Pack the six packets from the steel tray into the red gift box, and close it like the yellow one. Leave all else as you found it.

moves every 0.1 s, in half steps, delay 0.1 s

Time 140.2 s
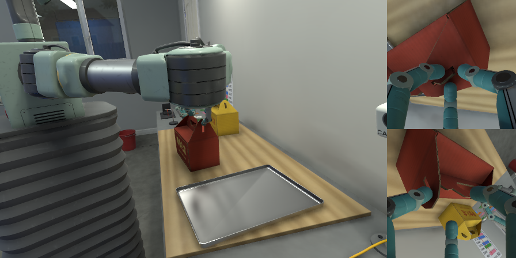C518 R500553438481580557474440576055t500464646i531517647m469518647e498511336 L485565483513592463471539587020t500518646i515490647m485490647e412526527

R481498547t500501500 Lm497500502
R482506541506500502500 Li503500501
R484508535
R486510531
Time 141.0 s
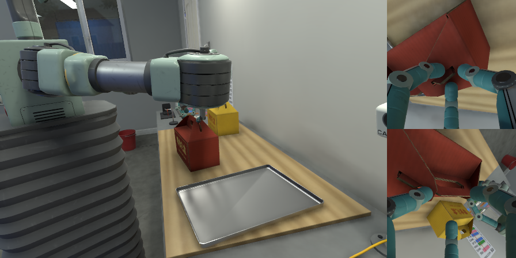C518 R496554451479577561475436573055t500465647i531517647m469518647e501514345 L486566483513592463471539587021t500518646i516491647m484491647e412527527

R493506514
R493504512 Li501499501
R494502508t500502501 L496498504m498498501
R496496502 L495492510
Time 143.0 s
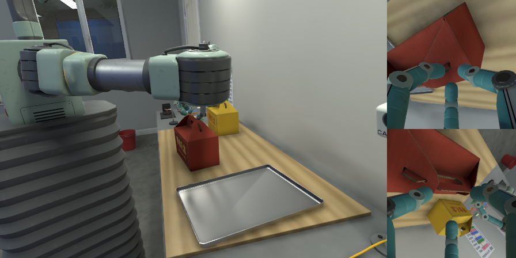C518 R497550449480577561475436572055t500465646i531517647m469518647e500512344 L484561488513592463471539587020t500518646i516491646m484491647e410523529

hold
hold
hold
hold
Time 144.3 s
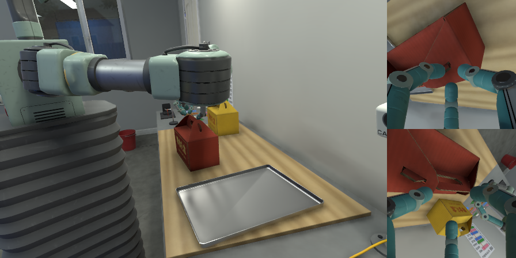C518 R497550449479577561475436572055t500464646i531517647m469518647e500512344 L484561488513592463471539587021t500518646i516491646m484491647e410523529

R502484460490500497500 L474454533t500520500i518490500m482490500
R505478440484500493500 L463436548t500519500i518490500m482490500
R507472417477500491500 L455420557502500502500
R511468403473500489500 L453418559t500506500
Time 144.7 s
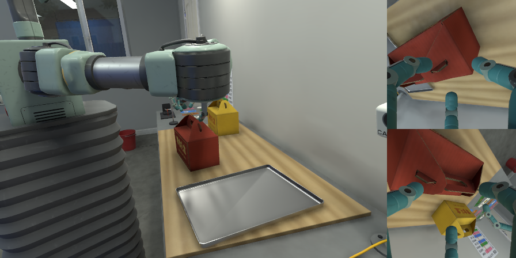C518 R498548442481580556474441576079t500452646i541524647m459523647e500510341 L480554493513592463471539587062t500540647i533481647m467481647e408520532

R511468401473500491500 L459430548
R511470411476500493500 L470450536
R508476431480500495500 L481470521
R505484452486498495500
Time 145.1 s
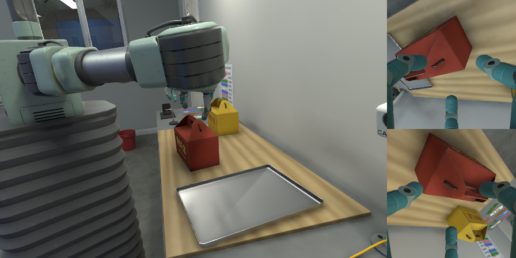C518 R500544427485588545472453584080t500452646i541524647m459524647e496504333 L474544501512593464470538588070t500543647i537479646m463479647e402512538

R501490474
R497494488496500498500
hold
hold
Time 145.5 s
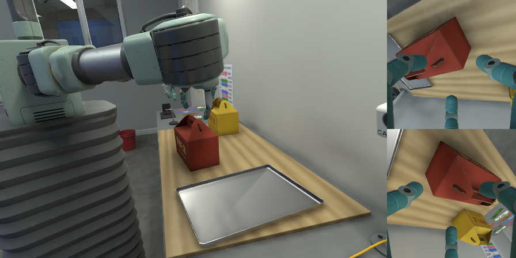C518 R501543422486590540471457586080t500452646i541524647m459524647e495501330 L474543502512593464470538588070t500543647i537479646m463479647e402511538

hold
hold
hold
hold
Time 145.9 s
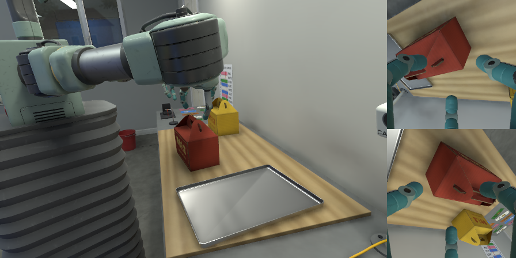C518 R501543422487591540471458586080t500452646i541524647m459524647e495501330 L474543502512593464470538588070t500543647i537479646m463479647e402511538

R498498502 L498498500
hold
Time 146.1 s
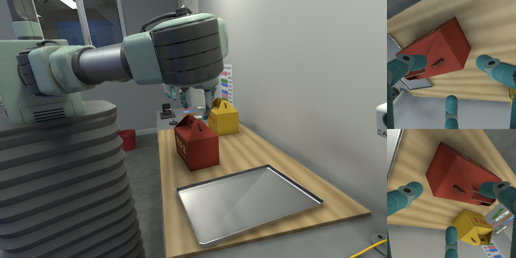C518 R501543422486591540471458586080t500452646i541524647m459524647e495501330 L474543502512593464470538588070t500543647i537479646m463479647e402511538

hold
hold
L496498500
done
